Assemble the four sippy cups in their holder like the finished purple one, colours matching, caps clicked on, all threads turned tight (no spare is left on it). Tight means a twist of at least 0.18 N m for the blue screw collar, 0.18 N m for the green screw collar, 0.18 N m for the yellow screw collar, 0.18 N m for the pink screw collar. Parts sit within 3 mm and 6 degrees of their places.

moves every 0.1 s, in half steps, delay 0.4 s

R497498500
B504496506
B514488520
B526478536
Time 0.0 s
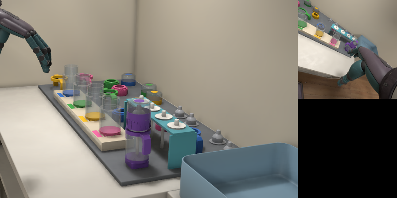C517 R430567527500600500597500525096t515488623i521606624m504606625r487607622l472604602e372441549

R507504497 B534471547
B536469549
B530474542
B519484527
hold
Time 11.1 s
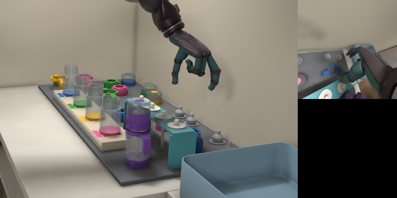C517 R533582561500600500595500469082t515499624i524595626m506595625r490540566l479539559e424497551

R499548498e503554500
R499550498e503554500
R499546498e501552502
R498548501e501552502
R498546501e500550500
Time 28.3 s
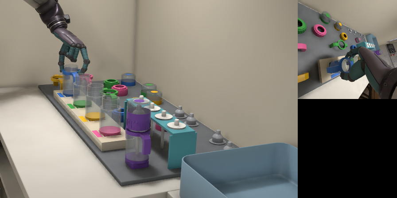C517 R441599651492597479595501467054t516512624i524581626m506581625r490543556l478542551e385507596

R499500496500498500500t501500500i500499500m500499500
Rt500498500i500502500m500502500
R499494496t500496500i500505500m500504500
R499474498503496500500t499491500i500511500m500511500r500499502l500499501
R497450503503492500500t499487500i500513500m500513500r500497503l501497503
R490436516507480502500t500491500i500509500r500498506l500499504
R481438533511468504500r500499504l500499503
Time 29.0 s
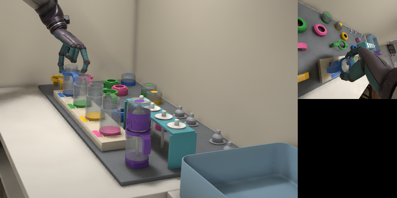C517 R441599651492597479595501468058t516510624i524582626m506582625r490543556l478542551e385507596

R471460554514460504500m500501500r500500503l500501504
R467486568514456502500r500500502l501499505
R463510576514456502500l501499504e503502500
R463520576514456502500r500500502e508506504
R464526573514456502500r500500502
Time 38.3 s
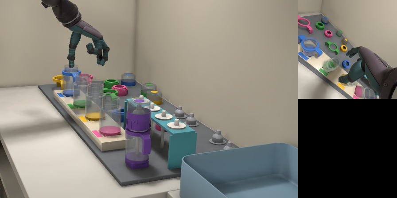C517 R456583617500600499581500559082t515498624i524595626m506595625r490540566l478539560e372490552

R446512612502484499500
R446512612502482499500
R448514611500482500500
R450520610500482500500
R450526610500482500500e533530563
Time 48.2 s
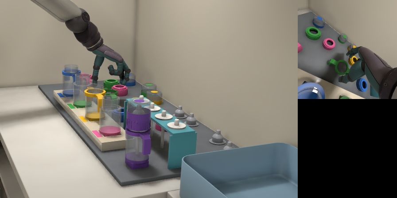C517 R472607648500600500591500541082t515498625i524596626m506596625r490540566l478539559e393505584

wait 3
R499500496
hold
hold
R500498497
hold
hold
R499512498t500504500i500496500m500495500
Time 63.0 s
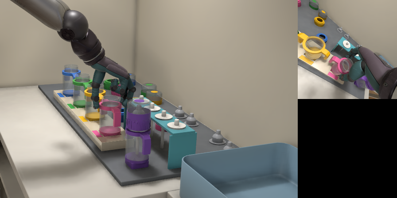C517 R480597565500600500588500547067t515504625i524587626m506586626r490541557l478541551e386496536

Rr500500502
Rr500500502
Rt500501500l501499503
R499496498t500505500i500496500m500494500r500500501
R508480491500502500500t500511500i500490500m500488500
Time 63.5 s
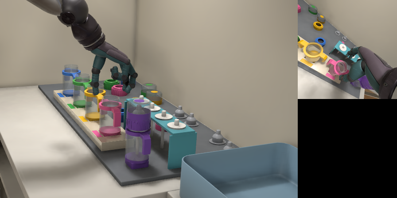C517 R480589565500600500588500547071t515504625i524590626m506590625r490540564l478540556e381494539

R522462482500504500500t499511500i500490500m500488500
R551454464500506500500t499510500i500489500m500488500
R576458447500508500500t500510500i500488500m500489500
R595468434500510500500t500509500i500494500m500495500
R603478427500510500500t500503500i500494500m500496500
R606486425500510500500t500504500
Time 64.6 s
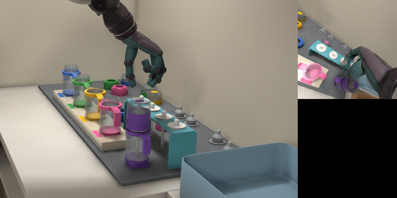C517 R503579550499600500592501540034t515522625i524570626m506570625r490540566l479539560e395501535

R518562488
R505550496
R497530500
hold
hold
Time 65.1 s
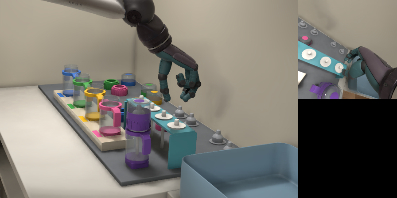C517 R522585537499600500594500534029t515524625i523569625m506568625r490540566l479539560e411514530

R498498501
hold
R498500501t500506499i500496500m500496500
R496512501t500506499
R496524501t500506500i500496500m500496500
R497530503i500496500m500496500
R498526501t500503500i500496500m500496500
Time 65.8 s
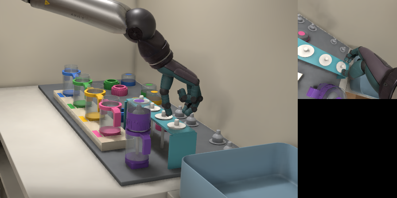C517 R522592536500600500594500534030t515524625i523569625m506569625r490540566l479539560e413516530

R498516501t500504500i500496500m500496500
Rt500504500i500496500m500496500
Rt500504500i500496500m500496500
Rt500504500i500496500m500496500
Rt499500500i500495500m500496500
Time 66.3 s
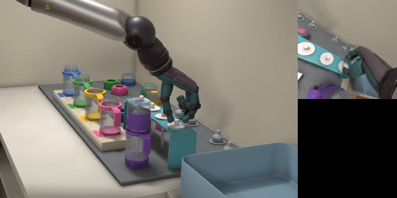C517 R522597536500600500594500534017t515531624i523563625m506563625r490540566l479539560e414517529

R497494500t500499500i500495500m500496500
R497474500i500495500m500495500
R497448500i500495500m500495500
R498416501t500503500i500499500m500500499
R495396504t500509498i499498499m500500499r500500499l500500499
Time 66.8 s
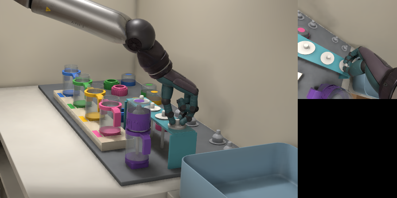C517 R522598536500600500594500534007t515535625i524557625m506557625r490540566l479539560e414518529

R483394511t501514496i499497498m500498498r500500497l501500497
R465404520t501514496i499495498m499495498
R439424539501502502500t501511496i499494497m499494497r500500497
R416440555i498493497m499493497r500500497l501500497
R400456567500502500500
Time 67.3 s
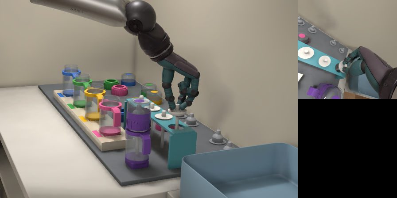C517 R522585537500600500594500534006t515533625i524553626m506555625r490540566l479539560e411514531

R394466570500502500500t501511497r500500497
R393474571500502500500r500500497l500500498
R394476570
R400482567500502500500r499501497l500500498
R411488559
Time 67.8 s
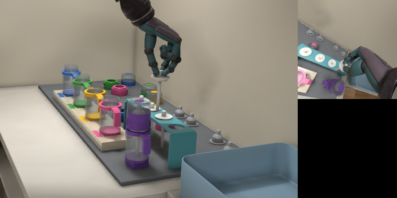C517 R509569546500600500595500532003t515536624i524553625m506554625r491540562l480539555e397502537

R431502545501502502500
R453510530r500501499l500501499
R476510514
hold
R497500500r500501499l500501499
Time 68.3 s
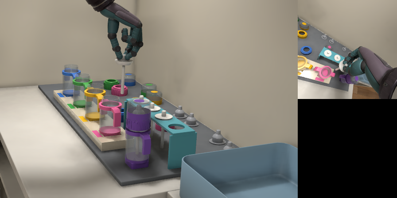C517 R486564561501600500595499531003t515536624i524553625m506554625r490540558l479539553e375491546

hold
hold
R496512498503500497500r499502499l500501500
R496528498505500496500
R495554497
R496572498
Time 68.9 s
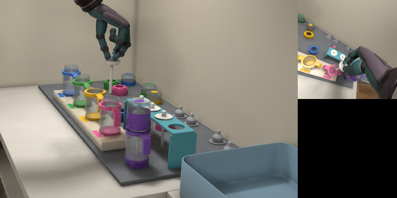C517 R480566565500600500595500530003t515536624i524553625m506554625r490542556l478541551e370490547

R497580500500500497500
R497574500
R499562498
R499550498e525510483
R499536498
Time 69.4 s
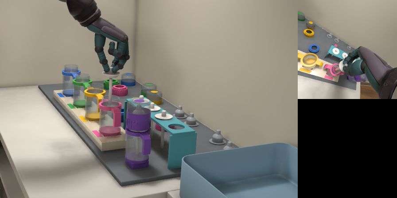C517 R480576565502600503595498530003t515536624i524553625m506554625r489543556l478542551e372490546

R499524498
R497512500
R497506500
hold
hold
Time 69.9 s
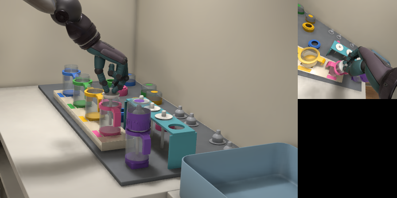C517 R480589565502600503595497530003t515536624i524553625m506554625r489543556l478542551e378492543

hold
Rt501506498i499496499m500497499
R499498498500498500500t501500500i500499500m500499500
Rt500498500i500502500m500502500
R499496498t500496500i500504500m500504500
R499480498t500490500i500512500m500512500r500499502l500499501
R503464497500502500500t500488499i500516499m500517499r501496504l500500503
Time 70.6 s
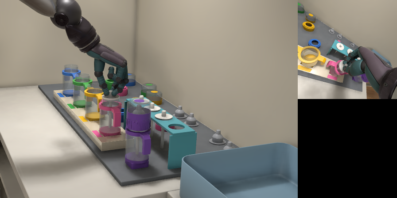C517 R480590565503600502595497530003t515536624i524553625m506554625r489543556l478542551e379493543

R522464490t500493500i500512500m500511500r500499505l500499503
R549478481498502501500i500505500r500499503l501498506
R577498471r500501505
R593512466m501499500l500500503
R601520463498500501500l500500502
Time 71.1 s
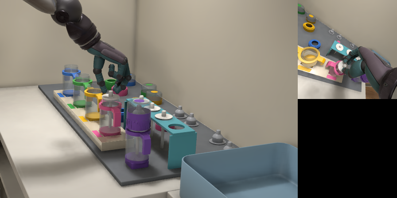C517 R480587565502600502595497531023t515527624i524564625m506565625r490542557l478541552e378492543

R600522461498500501500r500500502
R592524465498500501500
R579522470498500501500r500499501l501500501
R561520477r500499501
R542516485l501500501
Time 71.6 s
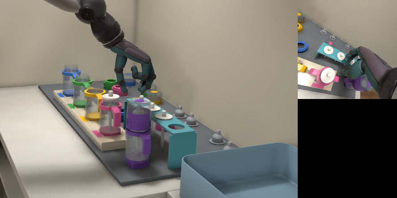C517 R497586559501600502595498530030t515524624i524569625m506569625r490541564l478540558e391498540

R519510492499500498500
hold
R500498500
hold
hold
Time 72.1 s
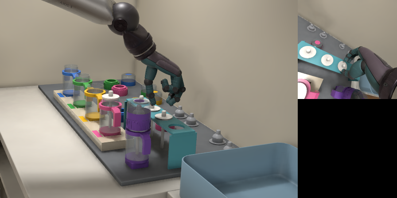C517 R514592553500600501595500530030t515524624i524569625m507569625r490540566l479539559e406508538

R497512500t500506500i500495500m500495500
R497524500
R497532500i500495500
R498526501t500505500i500495500m500495500
R498516501t500504500i500495500m500495500
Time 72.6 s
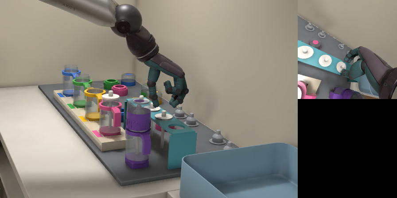C517 R515592552500600500595500530030t515524624i524569625m507569625r490540566l479539560e407509538

Rt500505500i500495500m500495500
R497500500t500505500i500494500m500495500
Rt500505500i500495500m500495500
Rt500500499i500494500m500495500
Rt500499500i500494500m500495500
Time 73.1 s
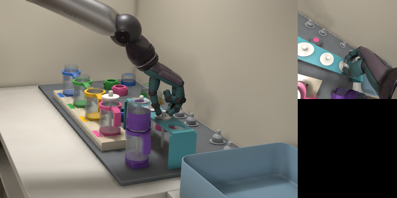C517 R515598552500600500595500530013t515533625i524561626m507561625r490540566l479539560e409510537

Rt500505498i499498499m499499499
R497494500t501512497i499498498m499499498r500500498l500500498
R497474500t502517495i499498498m499498498r500500497
R497448500t502514496i499496498m500496498l501500497
R500416500t501510497i498495498m500494498r500500497
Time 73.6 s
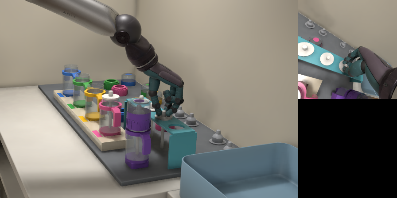C517 R515598552500600500595500530006t515533625i524553626m507555626r490540566l479539560e409510537

R497396503i498494498m500493497r500500497l501500497
R486394511
R469406525r500500497l500500498
R444426545r500500497l500500498
R420444564
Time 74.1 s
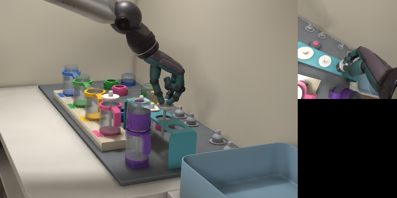C517 R515588552500600500595500530003t515538624i524555625m506557625r490540562l479539557e406508538

R406460578t500510497i499495498r500501498l500501498
R401470582
R401478584
R403480583r499501499l500501499
R401480582
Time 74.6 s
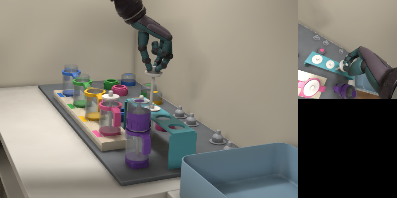C517 R504570561500600500595499530003t515538624i524554625m506556625r491540558l479540553e395500543

R403480580
R408486577r500501499l500501499
R417492569
R436504551
R458512534
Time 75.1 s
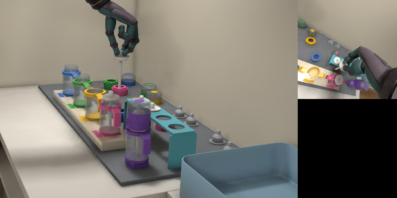C517 R482565580501600500595499530003t515538624i524554625m506556625r490541557l478541552e375491551

R477512516
hold
hold
hold
hold
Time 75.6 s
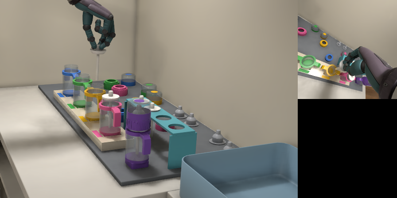C517 R467565593500600500595500530003t515538624i524554625m506556625r490542556l478542551e362489553

hold
R500500497
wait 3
R496512498500500497500
R493528498501500494500
R493554498
R496572498
R497580500
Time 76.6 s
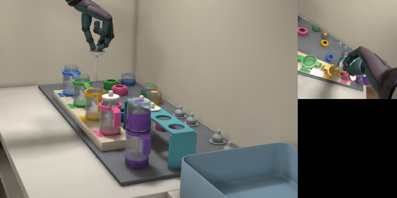C517 R467566593500600500595500530003t515538624i524554625m506556625r490542556l478542551e362489553

R497574500t499509497r500501500
R497562497
R497550497
R499538498
R497526500502500499500
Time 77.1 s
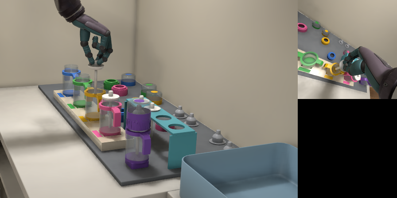C517 R466578593502600500595498530003t515538624i524554625m506556625r490542556l478542551e365489553

R499514498
hold
hold
hold
Rt500505498i499498499m500496498
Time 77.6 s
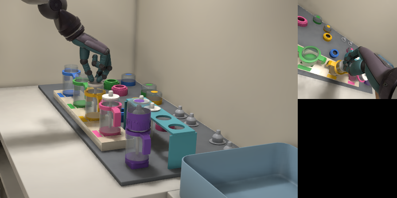C517 R466589594503600500595497530003t514538624i524554625m506556625r490543556l478542551e371490555

R499500498500498500500t500499500i500499500m500499500
Rt500498500i500502500m500502500
R499496498t500496500i500504500m500505500
R502478496t500490500i500512500m500511500r500499502l500499501
R509462492500502500500t500486500i500516500m500514500r500498504l501498505
R535462477t500491500i500511500m500509500r500499503l500499503
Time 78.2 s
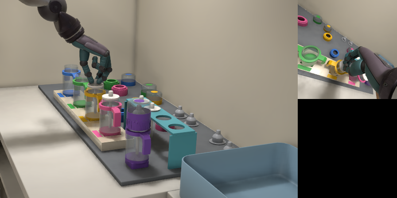C517 R466590593503600501595497531004t515536624i524554625m506557625r490543556l478542551e371490555

R564480459m500503500r500499506l501498506
R590500440500500503500r500499505
R605512433
R612520428500500503500r500500502l500500502
R612522428r500500502
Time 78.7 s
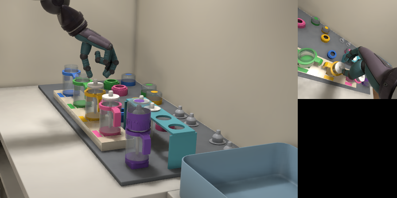C517 R470585591503600500595497530031t515524624i524570625m506570625r490541560l478541554e370490554

R603522433l500500501e588546460
R593520441500500500500
R572520452
R551518467
R526510482
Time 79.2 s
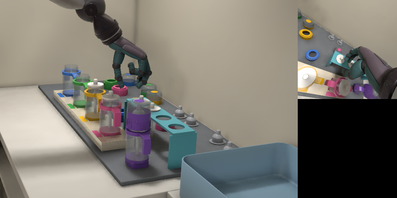C517 R494588576500600500595500530031t515524624i524570625m506569625r490540565l479539559e389496548

hold
hold
hold
hold
hold
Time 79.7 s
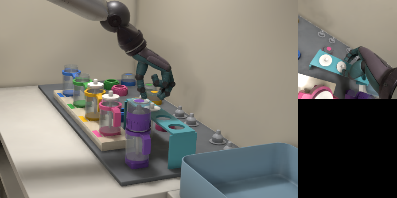C517 R508592568500600500595500530031t515524624i524570625m506569625r490540566l479539559e402505542

hold
hold
R497498503
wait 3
R499512498t500505500i500496500m500495500
R499524498
R497532497i500496500m500495500
